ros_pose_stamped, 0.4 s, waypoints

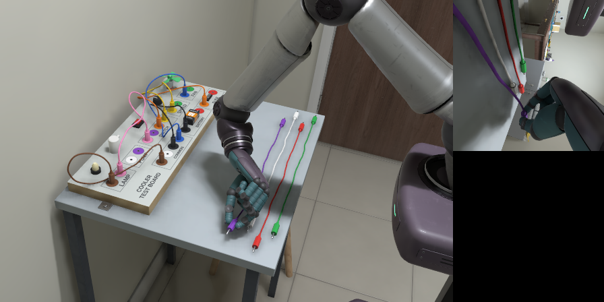R 441 147 855, 17 81 -56, -98 21 1, 1, tips 15 35 124, 16 58 125, 7 45 64, -10 42 57, -22 42 52. Base. Camera 288 787 1534, 22 -76 -61, -94 -32 7
pose: {position: {x: 0.4406, y: 0.1470, z: 0.8554}, orientation: {x: -0.552, y: 0.689, z: 0.298, w: 0.362}}
gripper: {position: 0.0009}
thumb: {thumb_x: 0.0150, thumb_y: 0.0354, thumb_z: 0.1239}
index: {index_x: 0.0159, index_y: 0.0578, index_z: 0.1253}
middle: {middle_x: 0.0067, middle_y: 0.0448, middle_z: 0.0641}
ring: {ring_x: -0.0097, ring_y: 0.0418, ring_z: 0.0575}
little: {little_x: -0.0217, little_y: 0.0416, little_z: 0.0520}
base: {forward: 0.0000, left: 0.0000, turn_left: 0.000}

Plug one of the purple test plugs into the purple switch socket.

pose: {position: {x: 0.4725, y: 0.1156, z: 0.9454}, orientation: {x: -0.622, y: 0.711, z: 0.219, w: 0.243}}
gripper: {position: 0.0006}
thumb: {thumb_x: 0.0150, thumb_y: 0.0416, thumb_z: 0.1228}
index: {index_x: 0.0168, index_y: 0.0518, index_z: 0.1234}
middle: {middle_x: 0.0067, middle_y: 0.0448, middle_z: 0.0651}
ring: {ring_x: -0.0097, ring_y: 0.0429, ring_z: 0.0570}
little: {little_x: -0.0214, little_y: 0.0416, little_z: 0.0519}
base: {forward: -0.0007, left: 0.0004, turn_left: 0.000}
